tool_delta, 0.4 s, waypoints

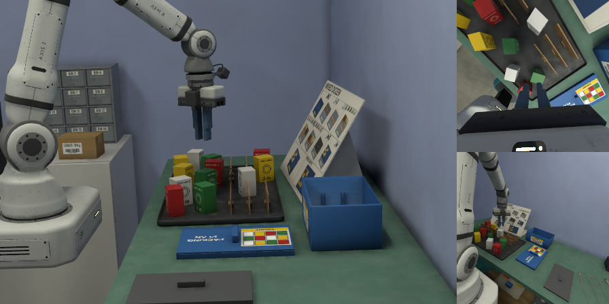R -76 329 1683, 0 100 -1, 82 -1 -57, 15. Base. Camera 520, -1 22 98, 100 4 0

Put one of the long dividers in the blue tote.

R636437543501500453500 B500500500
